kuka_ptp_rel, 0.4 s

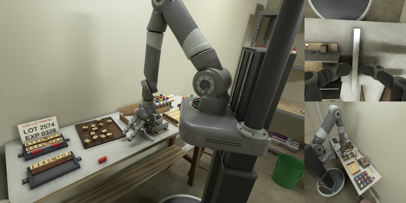R joints 31 35 2 142 42 4 -123, 348 -142 23, 4 5 -100, 64 77 6, 14, tips 0 -20 158, 30 123 158, 0 18 160, -30 125 157. Torso joints 860. Base. Camera 186 667 571, 15 -91 -39, -98 -18 6

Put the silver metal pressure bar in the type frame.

PTP_REL {A1 0.53, A2 0.54, A3 0.54, A4 -0.15, A5 0.10, A6 -0.56, A7 0.05}
GRIP(12.0)
SET_thumb({thumb_x 0.0, thumb_y 2.9, thumb_z 0.0})
SET_middle({middle_x 0.0, middle_y -2.6, middle_z -0.1})
